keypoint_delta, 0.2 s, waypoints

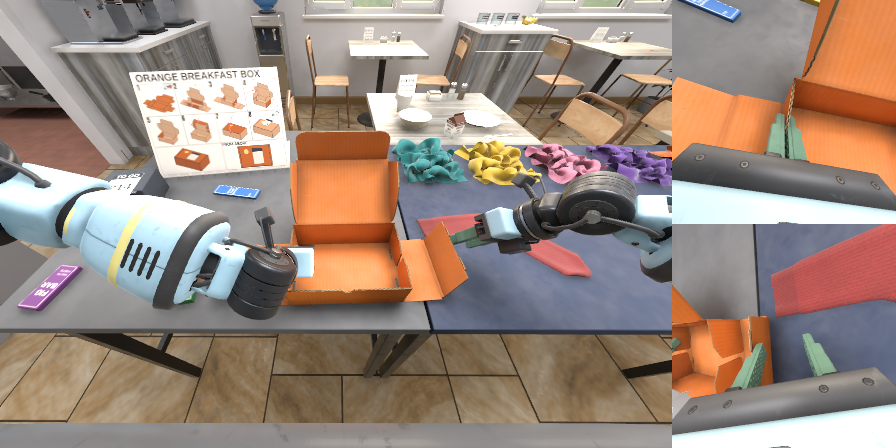R 274 389 300, -41 85 33, 91 37 18, 52. L -96 412 292, 0 69 72, 100 0 0, 2. Base. Head 0 48. Camera 454, 0 74 67, 100 0 0

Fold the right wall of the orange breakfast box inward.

R471497499470471500480492515 L500504502495501498504502498 E501500
